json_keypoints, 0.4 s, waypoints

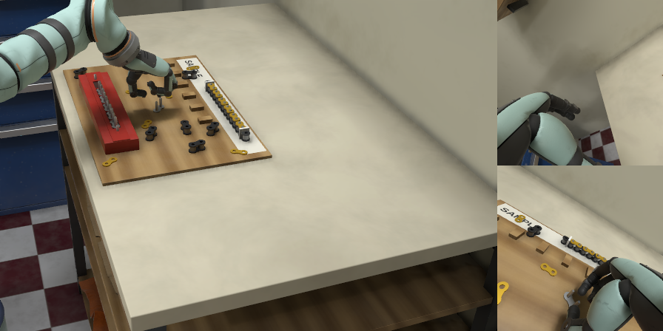R 440 -466 860, 9 22 -97, 83 -56 -4, 8, tips 14 24 91, 15 53 92, 6 37 62. L 465 -56 1175, 0 0 -100, -100 0 0, 81, tips 13 10 103, 18 -89 104, 3 -90 105. Camera -212 -1378 1426, 59 60 -54, 73 -69 4
{"right": {"points": [428.3, -491.8, 977.1, 427.9, -458.0, 861.1, 451.4, -473.8, 859.8], "thumb": [14.3, 23.8, 90.8], "index": [15.1, 52.7, 91.7], "middle": [5.5, 36.8, 62.1]}, "left": {"points": [465.5, -55.9, 1295.1, 414.9, -55.6, 1175.2, 515.5, -55.6, 1175.0], "thumb": [12.7, 10.3, 103.3], "index": [17.8, -89.0, 104.3], "middle": [3.4, -89.5, 105.3]}}

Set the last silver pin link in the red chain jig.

{"right": {"points": [439.2, -471.5, 980.3, 432.1, -460.6, 860.3, 447.7, -482.6, 860.4], "thumb": [14.3, 25.4, 89.3], "index": [14.6, 51.2, 90.7], "middle": [4.6, 36.8, 62.1]}, "left": {"points": [465.9, -56.2, 1294.8, 415.4, -56.1, 1174.9, 516.0, -56.1, 1174.8]}}
